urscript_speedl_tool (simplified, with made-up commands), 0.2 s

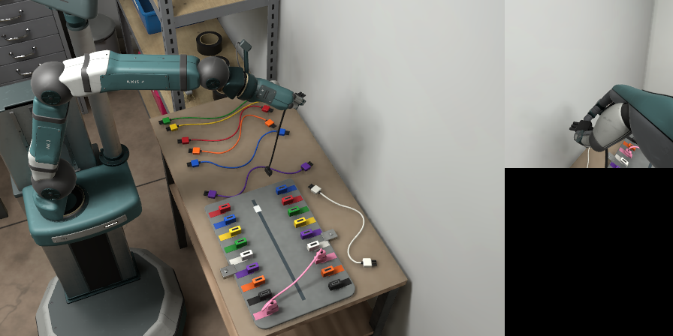R 105 971 1052, 51 64 57, 75 0 -67, 11, tips 17 28 124, 15 64 125, 7 45 62. Base. Camera 1434, 0 76 65, 100 0 0

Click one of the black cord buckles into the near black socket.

speedl(in_tool([0.000, 0.000, 0.000, 0.00, 0.00, 0.00]), a=5)
rq_move(255)
set_thumb([0.000, 0.000, 0.000])
set_index([0.000, 0.000, 0.000])
set_middle([0.000, 0.000, 0.000])
set_base([0.259, 0.000, 0.01])
